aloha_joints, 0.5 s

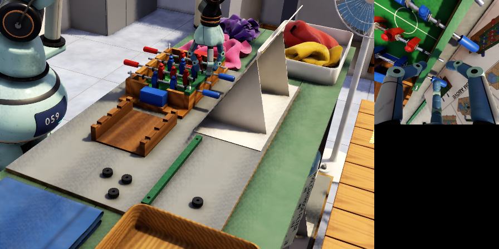R joints -35 29 94 -7 49 39, 419 303 123, 1 1 -100, 100 1 1, 45, tips 0 -31 147, 27 15 147, -26 15 147. Torso joints 230. Base. Camera 885 -962 726, -32 79 -52, 91 41 6
[-0.608, 0.499, 1.640, -0.126, 0.847, 0.676, 0.32, 0.000, -0.031, 0.147, 0.027, 0.015, 0.147, -0.026, 0.015, 0.147, 0.230, 0.000, 0.000, 0.000]

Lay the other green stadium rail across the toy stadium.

[-0.334, 0.402, 1.761, -0.075, 0.810, 0.374, 0.32, 0.000, -0.031, 0.147, 0.026, 0.015, 0.147, -0.026, 0.015, 0.147, 0.230, 0.000, 0.000, 0.000]
